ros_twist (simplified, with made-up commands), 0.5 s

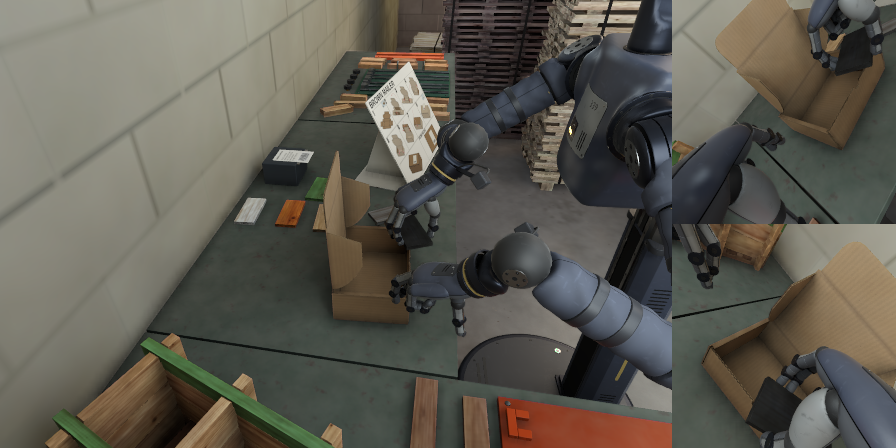R 441 140 956, 0 0 -100, 93 35 0, 52, tips 15 9 124, 23 76 125, 6 75 126, -10 43 56, -22 41 51. L 408 362 962, 9 -5 -99, -88 47 -10, 96, tips 15 12 123, 24 -106 124, 7 -106 125, -10 -40 66, -21 -39 59. Base. Camera 454 913 1528, 16 -80 -58, -99 -17 -4

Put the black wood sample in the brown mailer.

right_twist: {linear: {x: 0.086, y: 0.045, z: -0.020}, angular: {x: 0.00, y: 0.00, z: 0.00}}
right_gripper: {position: 0.037}
right_thumb: {thumb_x: 0.000, thumb_y: 0.000, thumb_z: 0.000}
right_index: {index_x: 0.000, index_y: 0.000, index_z: 0.000}
right_middle: {middle_x: 0.000, middle_y: 0.000, middle_z: 0.000}
right_ring: {ring_x: 0.000, ring_y: 0.000, ring_z: 0.000}
right_little: {little_x: 0.000, little_y: 0.000, little_z: 0.000}
left_twist: {linear: {x: 0.000, y: 0.000, z: 0.000}, angular: {x: 0.00, y: 0.00, z: 0.00}}
left_gripper: {position: 0.096}
left_thumb: {thumb_x: 0.000, thumb_y: 0.000, thumb_z: 0.000}
left_index: {index_x: 0.000, index_y: 0.000, index_z: 0.000}
left_middle: {middle_x: 0.000, middle_y: 0.000, middle_z: 0.000}
left_ring: {ring_x: 0.000, ring_y: 0.000, ring_z: 0.000}
left_little: {little_x: 0.000, little_y: 0.000, little_z: 0.000}
cmd_vel: {linear: {x: 0.000, y: 0.000}, angular: {z: 0.000}}
